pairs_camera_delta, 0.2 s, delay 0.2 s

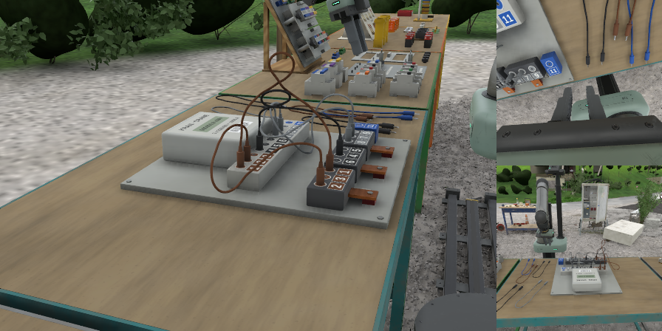R 252 -265 1183, 31 94 15, 53 -30 79, 21. Base. Camera 1170, -1 -94 -35

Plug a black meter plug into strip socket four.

position x=+23 y=+77 z=+40 rotation rx=-3.9 ry=+1.8 rz=-5.5 | base forward=+0 left=+0 turn_left=+0.0
